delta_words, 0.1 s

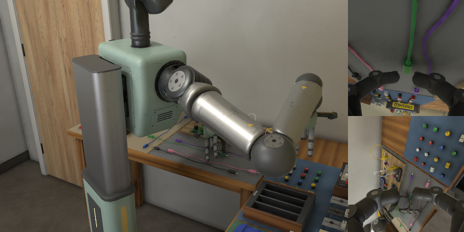R 429 564 1166, 21 71 68, -10 70 -70, 16, tips 0 -18 129, 23 102 129, 0 16 130, -23 102 129. L 200 836 1480, 43 83 -36, 52 10 85, 16, tips 0 18 129, 23 -102 129, 0 -16 131, -23 -103 129. Base. Camera 849, -1 40 92, 100 3 0

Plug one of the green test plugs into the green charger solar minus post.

R right 0 close 1t500499500i500500500m500500500r500500500 L down 6 near 1 open 1t500500500i500500500m500500500r500499500 B500500500
